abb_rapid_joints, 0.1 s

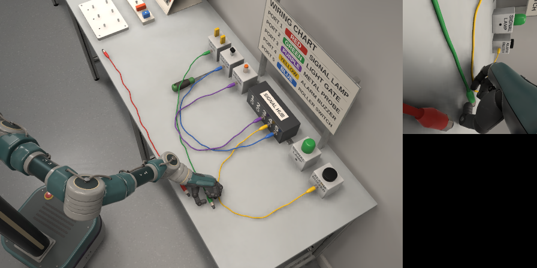R joints 39 104 -75 94 30 -53 53, 292 -740 1, -40 -58 -71, 82 -57 1, 14, tips 17 27 106, 17 67 107, 6 43 74, -10 40 66, -22 39 59. Torso joints 641. Base. Camera -165 -962 1300, 45 26 -86, 50 -87 0
MoveAbsJ [39.4,103.9,-75.5,93.7,29.8,-52.8,53.0], vmax, fine, tool0;
g_MoveTo 13.6;
Set_thumb [16.8,26.7,105.7];
Set_index [17.2,67.5,107.4];
Set_middle [6.3,43.3,74.0];
Set_ring [-9.9,40.1,65.9];
Set_little [-21.7,39.5,59.1];
Set_torso [641.5];
Set_base [0.0,0.0,0.0];

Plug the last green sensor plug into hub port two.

MoveAbsJ [39.2,103.5,-75.8,93.3,29.9,-52.5,53.0], vmax, fine, tool0;
g_MoveTo 12.3;
Set_thumb [17.7,28.8,106.6];
Set_index [17.7,64.9,107.8];
Set_middle [6.3,43.3,74.2];
Set_ring [-9.9,40.0,65.9];
Set_little [-21.5,39.5,59.1];
Set_base [0.2,0.1,0.0];
